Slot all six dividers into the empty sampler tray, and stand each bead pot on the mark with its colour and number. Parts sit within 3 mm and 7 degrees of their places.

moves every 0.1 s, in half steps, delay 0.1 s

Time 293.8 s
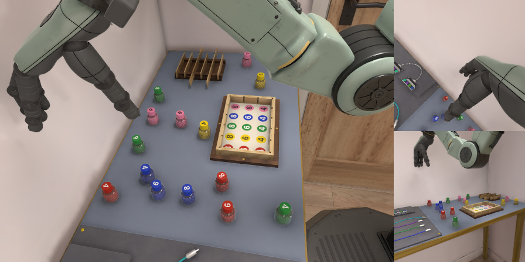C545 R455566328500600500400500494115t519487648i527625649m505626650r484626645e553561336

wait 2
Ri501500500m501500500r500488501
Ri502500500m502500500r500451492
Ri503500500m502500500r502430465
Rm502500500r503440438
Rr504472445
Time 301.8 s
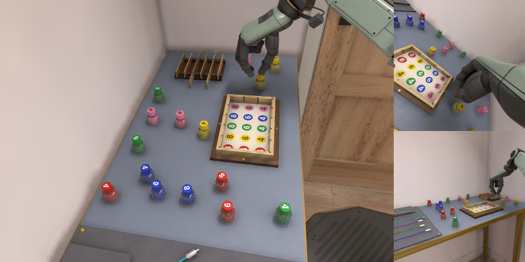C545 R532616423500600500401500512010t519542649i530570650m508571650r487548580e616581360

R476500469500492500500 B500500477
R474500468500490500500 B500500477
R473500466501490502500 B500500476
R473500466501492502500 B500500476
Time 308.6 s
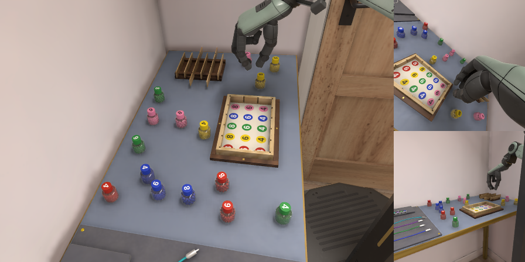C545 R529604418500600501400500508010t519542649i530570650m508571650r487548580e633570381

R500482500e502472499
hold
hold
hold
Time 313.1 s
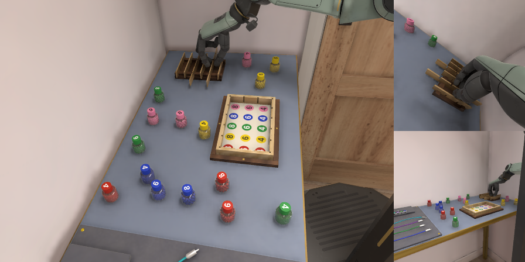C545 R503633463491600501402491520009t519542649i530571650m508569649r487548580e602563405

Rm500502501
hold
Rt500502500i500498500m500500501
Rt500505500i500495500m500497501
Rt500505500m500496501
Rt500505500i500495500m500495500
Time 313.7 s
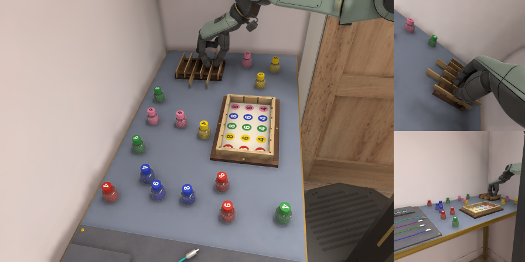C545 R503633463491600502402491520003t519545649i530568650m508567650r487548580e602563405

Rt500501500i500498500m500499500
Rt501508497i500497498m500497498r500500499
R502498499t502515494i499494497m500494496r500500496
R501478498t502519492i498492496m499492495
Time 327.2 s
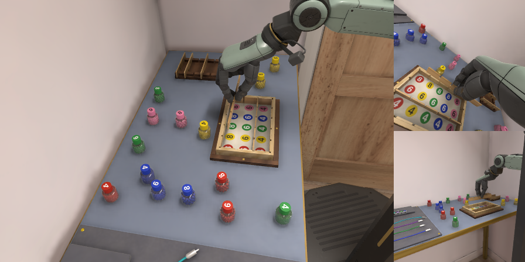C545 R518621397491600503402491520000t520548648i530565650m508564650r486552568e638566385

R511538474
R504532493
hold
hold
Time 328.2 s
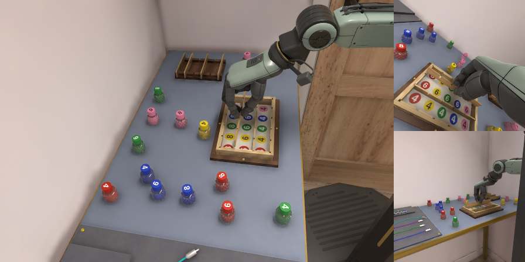C545 R519627393492600502402491520000t520548648i530565650m508564650r486552568e640566386

hold
R500500500
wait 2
R500500500503498497500
R499502498507496496500
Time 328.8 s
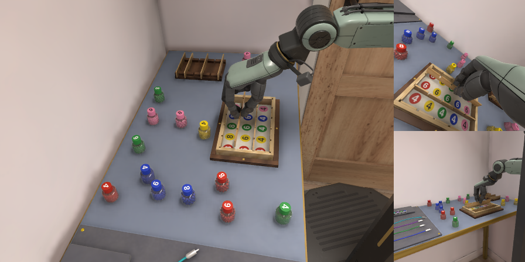C545 R519627393492600503402492519000t520548648i530565650m508564650r486552568e639566386

R498504499505496496500
R500506500
R500506500
R502506499
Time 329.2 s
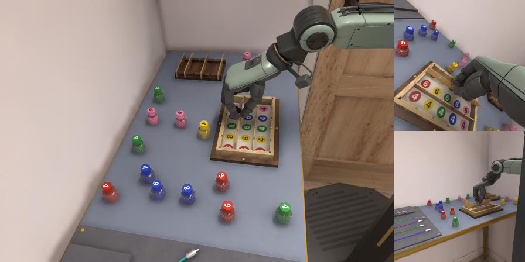C545 R519628393494600505402493517000t520548648i530565650m508564650r486552568e638566386

hold
R500504500
hold
R500504500
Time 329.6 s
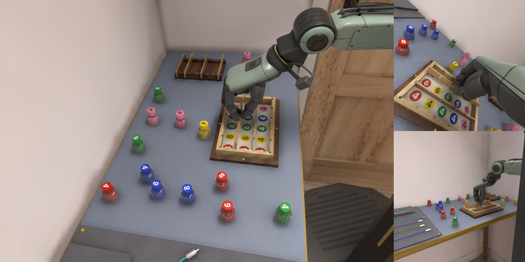C545 R519629393494600505402493517000t520548648i530565650m509564650r486552568e638566386

R500504500498500501500
R500504500
hold
hold
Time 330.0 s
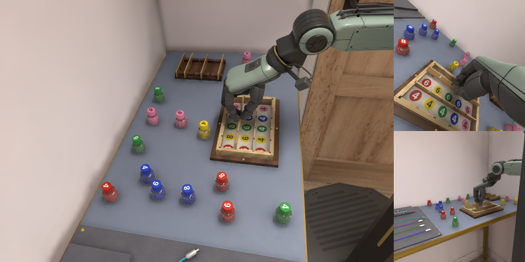C545 R519630393494600504402493517000t520548648i530565650m509565650r486552568e638566386

R500500500
hold
Rt501517494
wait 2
R501500504
R502500506502500499500
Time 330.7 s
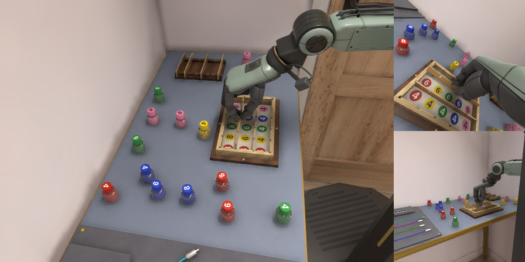C545 R519630393494600504402493517000t519548648i530565650m509564650r486552568e638566386

R501500504502498499500
R502500499504498499500
R500500500
R498500499502502499500
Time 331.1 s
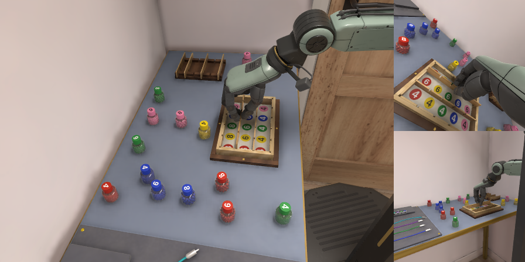C545 R519630394494600506402493516000t520548648i530565650m509564650r486552568e638566386

R497500497504502499500
R499500496
hold
hold
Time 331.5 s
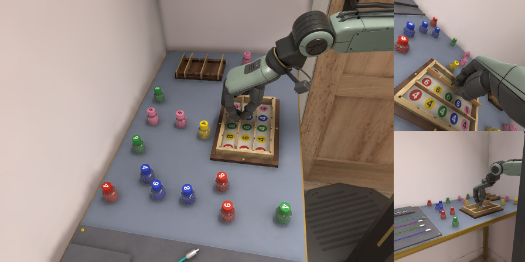C545 R519630393495600508402494517000t519548648i530565650m509564650r486552568e638566387

hold
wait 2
R500492500496500501500
R500486500494500502500
R501486502496500501500
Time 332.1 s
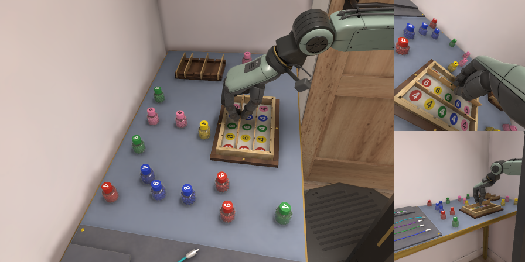C545 R519628393494600505402493517000t519548648i530565650m509564650r486552568e638566386

R502490499
hold
R500498500
hold
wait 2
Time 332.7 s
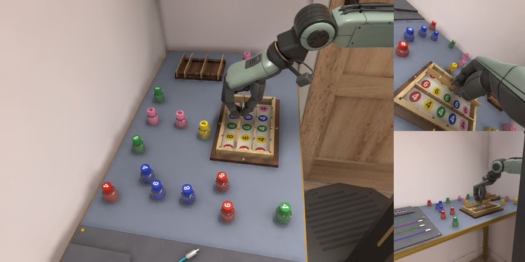C545 R519627393494600505402493517000t519548648i530565650m509564650r486552568e639566386

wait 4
R501502502
R501504502
R501504502
R500504500502500501500
R500506500
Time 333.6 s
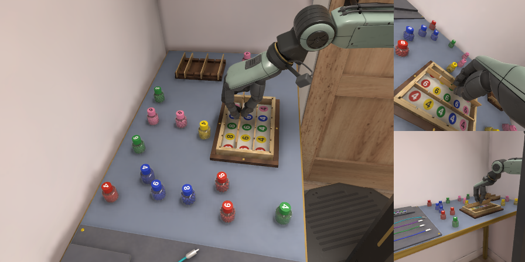C545 R519628394494600505402493517000t519548648i530565650m509564650r486552568e639566386

R502506499500500500500
R499504498
R499504498
hold
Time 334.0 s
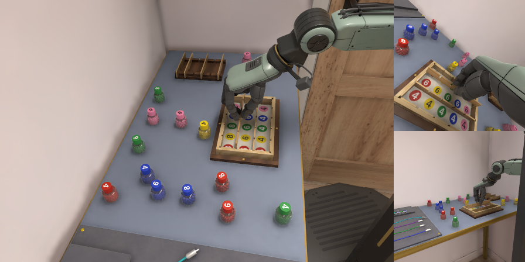C545 R519629393494600506402493517000t519548648i530565650m509564650r486552568e639566386

R500502500498500501500
R501504502
R501504502498500501500
hold
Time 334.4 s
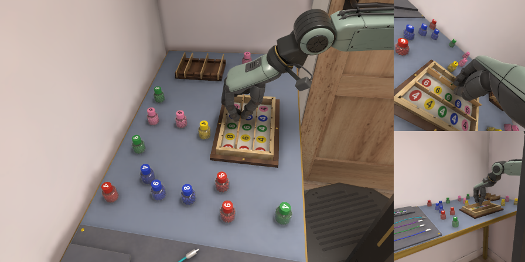C545 R519630393493600504402493517000t519548648i530565650m509564650r486552568e639566386

hold
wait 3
R500508500
R500514500
R500514500
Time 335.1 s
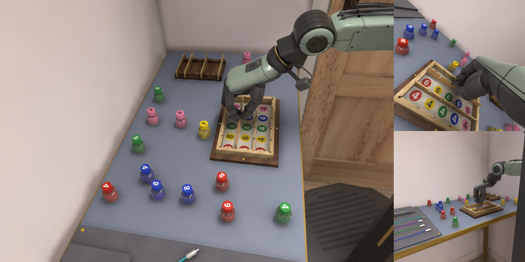C545 R519631393493600504402493517000t519548648i530565650m509564650r486552568e639566386

R500514500
R500514500
R500514500
hold
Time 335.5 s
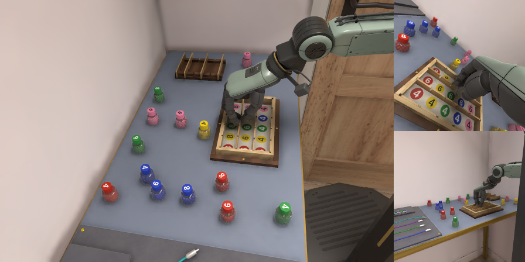C545 R519635393493600504402493517000t519548648i530565650m509564650r486552568e638566386

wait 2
Rt501513495i499494497m499493497
Rt500504499i500498499m500498499
Rt500499500i500501500m500501500
hold
Rt500499500i500501500m500501500
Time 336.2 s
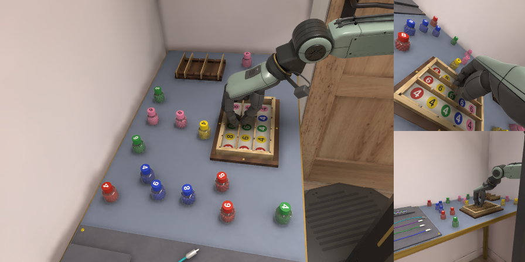C545 R519635393493600504402492517001t519546649i530566650m509566650r486552568e638566386

Ri500501500m500501500
Rt500497500i500503500m500503500
Rt500496500i500504500m500504500
Rt500497500i500503500r500499501
Ri500501500r500498505
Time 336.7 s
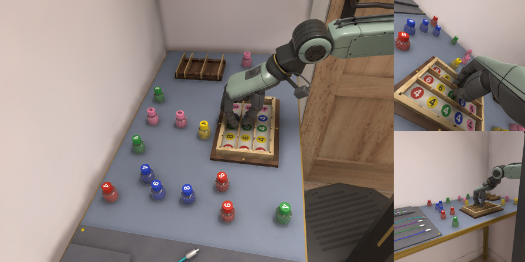C545 R519635393493600504402493517009t519542649i530570650m509570650r486552568e638566386

R500496500r500499506
R501476502r500499507
R500454506r501499506
R496442528r501498505
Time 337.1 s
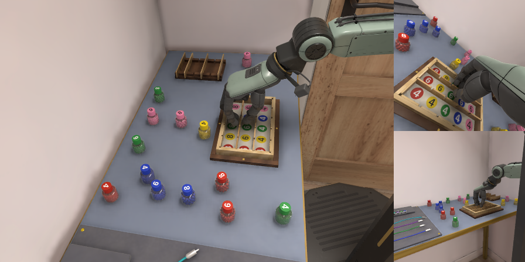C545 R519629394493600504402492517009t519542649i530570650m509570650r486549576e639566386

R492446557
R488466581r500500502
R487490596498502501500
R485500605
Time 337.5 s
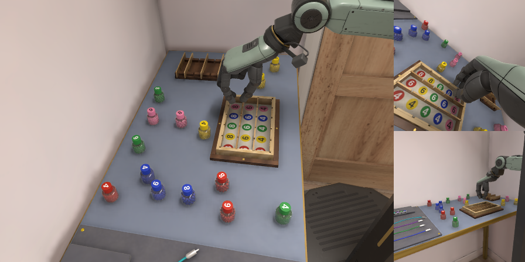C545 R517622408493600503402492517009t519542649i530570650m509570650r487548579e634566384

R484500607
R484500607500502500500
R486500608
R486500608
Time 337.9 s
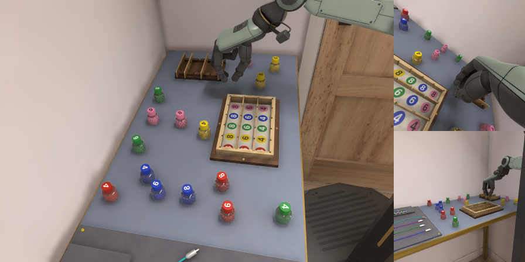C545 R514622432492600502402492519009t519542649i530570650m509570650r487549580e621567388

R485500606501502502500
R485502598
R488506587
R491516561
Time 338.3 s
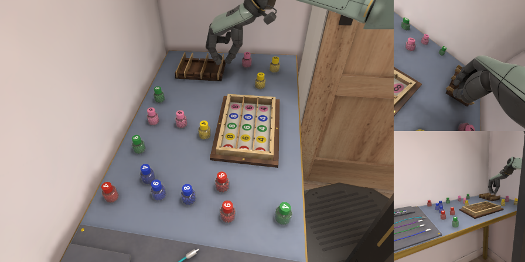C545 R510623457492600501402491519009t519542649i530570650m509570650r487549580e610566398

R496526535
R500520513
R501506502
hold
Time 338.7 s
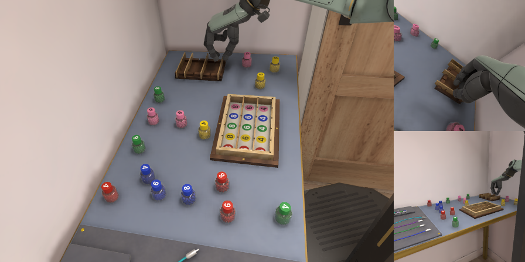C545 R510627462492600502402491519009t519542649i530570650m509570650r487549580e608565401

hold
hold
hold
hold
R500510500
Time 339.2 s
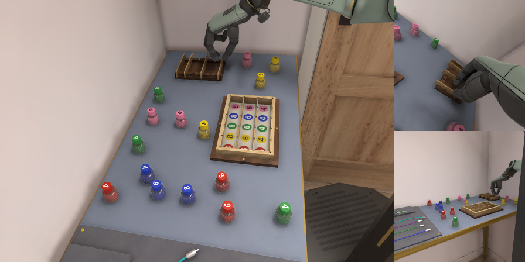C545 R510627462492600502402491519009t519542649i530570650m509570650r487549580e608565401

R500520500
R500524500
R500522500
R500518500
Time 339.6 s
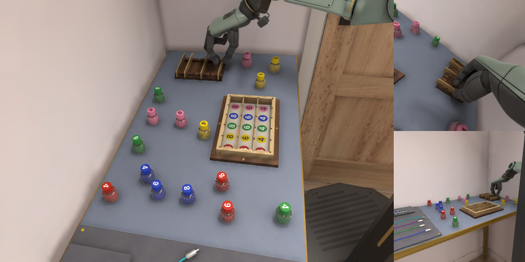C545 R510631462492600502402491519009t519542649i530570650m509570650r487549580e607565401

R500514500
hold
R500502500
hold
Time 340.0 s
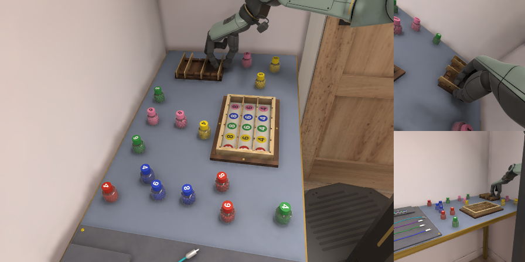C545 R510633462492600502402491519009t519542649i530570650m509570650r487549580e607565401

hold
Rt500502500i500499500m500498500
Rt500505500i500496500m500495500
Rt500505500m500495500
Rt500505500i500496500m500494500
Rt500501500i500496500m500498500
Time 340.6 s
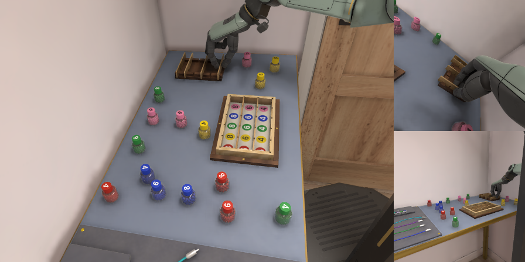C545 R510633462492600502402491519001t519546649i531567650m509566650r487549580e607565401

Ri500497500m499500499
R502496499t501508497i499498499m499496498r500500499
R501476498t502516494i499496497m499492496r500500496
R501454496500498500500t502521492i498492496m499490495
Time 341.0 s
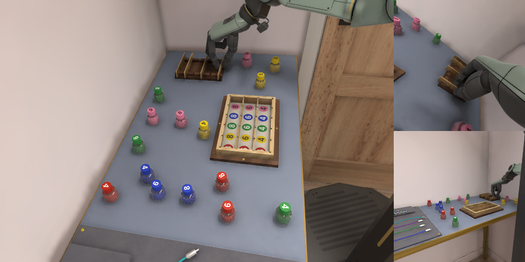C545 R510632461492600502402491520000t519547649i530565650m508565650r487549579e608565401

R506442477500488500500t502519493r500500496
R514444456498474501500r500500497
R519464444498460501500r500500497
R520484440500450500500r500500497
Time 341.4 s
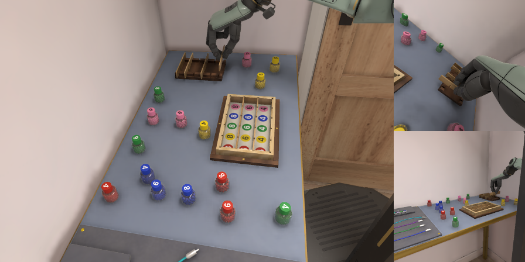C545 R512620455491600501401491506000t519548648i530566649m508564650r487549574e610566398

R519496438499446498500r500501497
R520500440498444499500
R518500442498444499500r500501497
R517502445498444499500
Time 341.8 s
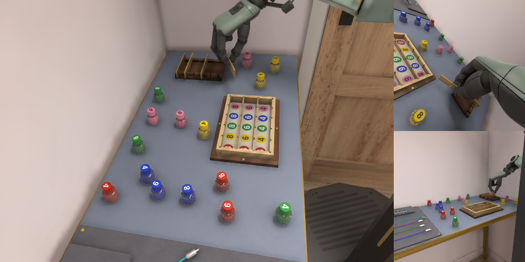C545 R516619441492600498407491465000t519548648i530566649m508564650r487550571e610566399

R515502445498444499500
R515500445498446499500m500491496r500501498
R517500445498446499500
R518500442498444501500
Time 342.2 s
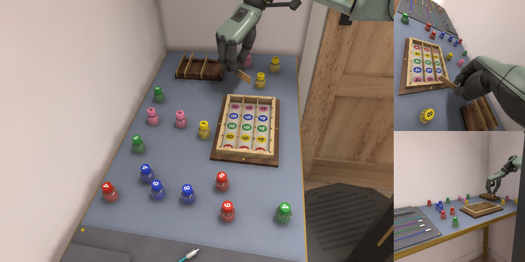C545 R521619427494600494433492427000t520548648i530565649m509564650r487551568e606565401

R518500441498446501500
R519504438498446499500
R521512436499446498500
R519522436499452498500
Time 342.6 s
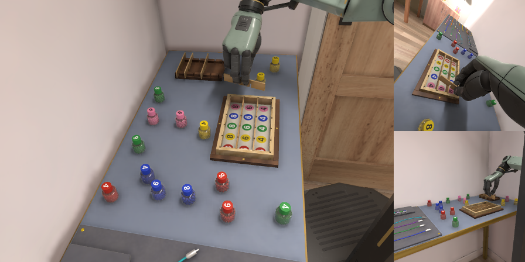C545 R525620414497600493468492406000t520548648i530565649m509564650r487551567e603564400

R514532454498472499500
R506538479
R505526494
hold
